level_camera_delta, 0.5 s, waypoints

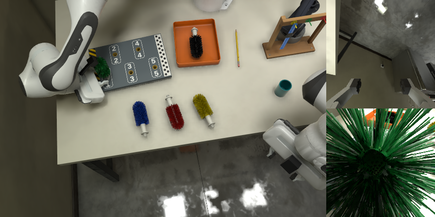R -281 959 512, 75 54 39, 46 0 -89, 33. L 294 843 151, -34 91 -24, 66 5 -75, 70. Camera 1013, -5 93 37, 100 6 0

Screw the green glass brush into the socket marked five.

R493500502500525500500 L500500500500500500500
